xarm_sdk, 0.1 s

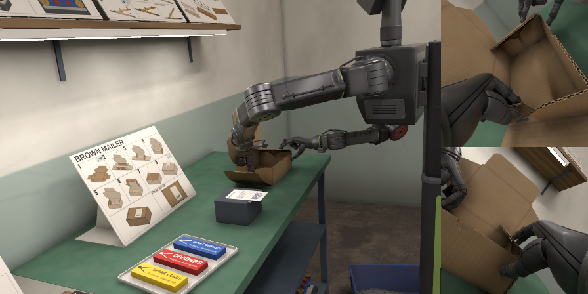R 462 -86 70, 69 13 -71, 72 -1 69, 52, tips 12 15 106, 20 81 107, 6 78 106, -8 33 53, -18 33 48. L 538 110 45, 0 0 -100, -47 88 0, 0, tips 10 -33 104, 20 -41 105, 5 -44 104, -9 -36 47, -18 -35 43. Base. Camera -210 1387 517, 55 -80 -24, -83 -54 -9
right.set_servo_cartesian([461.6, -86.0, 69.6, 135.8, -5.9, 94.7])
right.set_gripper_position(546)
right.move_thumb(12.1, 14.9, 106.4)
right.move_index(19.7, 80.6, 106.7)
right.move_middle(5.7, 77.9, 106.1)
right.move_ring(-8.4, 33.4, 52.8)
right.move_little(-17.7, 32.8, 47.8)
left.set_servo_cartesian([537.8, 109.8, 44.5, -179.8, 0.1, -151.6])
left.set_gripper_position(0)
left.move_thumb(10.1, -33.5, 103.8)
left.move_index(19.9, -40.9, 105.1)
left.move_middle(5.0, -43.9, 104.5)
left.move_ring(-8.7, -36.4, 47.0)
left.move_little(-18.3, -34.8, 43.0)
base.move(0.0, 0.0, 0.0)

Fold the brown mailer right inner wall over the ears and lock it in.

right.set_servo_cartesian([462.4, -85.4, 67.5, 136.1, -5.9, 94.8])
right.set_gripper_position(389)
right.move_thumb(12.2, 14.9, 106.0)
right.move_index(19.8, 74.7, 107.7)
right.move_middle(6.3, 75.5, 106.3)
right.move_little(-17.4, 32.8, 47.8)
left.set_servo_cartesian([536.6, 110.9, 34.7, -180.2, -0.3, -151.8])
left.set_gripper_position(4)
left.move_thumb(17.7, -66.7, 84.8)
left.move_index(14.8, -25.4, 97.1)
left.move_middle(3.8, -27.3, 95.3)
left.move_ring(-8.8, -36.6, 46.7)
left.move_little(-17.8, -34.1, 43.7)
